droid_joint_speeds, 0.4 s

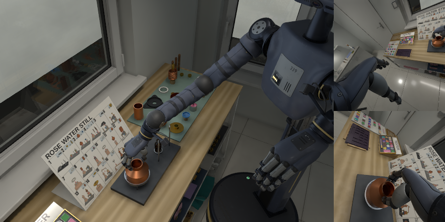R joints 43 8 -40 62 19 -58 20, 678 -76 134, 0 0 -100, 98 22 0, 43, tips 15 17 124, 24 75 126, 7 75 126, -10 43 56, -22 42 51. L joints 50 78 -10 128 83 -99 40, 411 351 521, 0 0 -100, -100 0 0, 96, tips 15 12 123, 21 -106 124, 4 -106 125, -13 -107 122, -28 -104 102. Torso joints 799. Base. Camera 810 645 1077, -26 -70 -66, -94 33 2

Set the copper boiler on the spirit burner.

[0.00, -0.01, 0.00, -0.03, 0.00, 0.02, -0.01, 0.53, -0.008, -0.095, 0.028, 0.005, 0.053, 0.012, 0.003, 0.049, 0.014, 0.000, 0.000, 0.000, 0.000, 0.000, 0.000, 0.01, -0.01, -0.01, 0.00, -0.01, -0.01, 0.00, 0.00, 0.000, 0.000, 0.000, 0.000, 0.000, 0.000, 0.000, 0.000, 0.000, 0.000, 0.000, 0.000, 0.000, 0.000, 0.000, 0.000, 0.000, 0.000, 0.000]
